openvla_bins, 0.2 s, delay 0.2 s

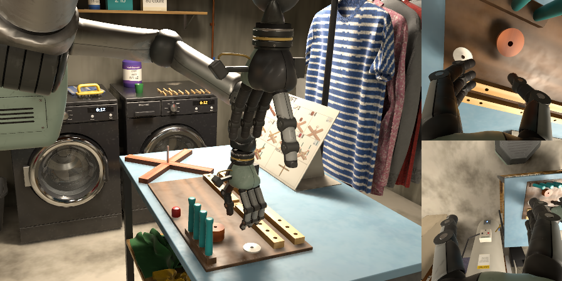R 87 2 697, -3 96 29, -37 -28 89, 126, tips 0 -75 145, 23 74 147, 0 74 147, -23 74 147. L 75 194 1138, -2 96 29, -61 -24 76, 59, tips 0 39 145, 23 -38 147, 0 -38 147, -23 -38 147. Base. Camera 580, 2 -96 -29

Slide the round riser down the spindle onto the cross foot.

128 128 128 128 128 128 255 128 128 128 128 128 128 128 128 128 128 128 128 106 129 122 128 128 128 122 128 128 128 128 128 128 128 128 128 128 128 128 128 128 128
